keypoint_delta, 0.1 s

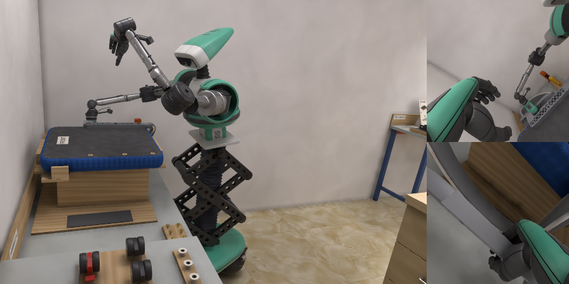R -632 637 1801, -13 96 26, 33 29 -90, 1, tips 16 31 122, 21 49 125, 5 44 123, -13 47 122, -28 51 110. L -393 114 1432, -34 87 36, 14 43 -89, 60, tips 15 -10 124, 21 -84 125, 4 -84 125, -12 -85 122, -27 -87 109. Base. Camera 739, 3 30 95, 99 -10 0

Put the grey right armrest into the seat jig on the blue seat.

R511442507486500492485497501t500511498i499486494m500499499r500500500l501497499 L485504472503491545503473524t500500500i500500500m500500500r500500500l500500500 B500500500
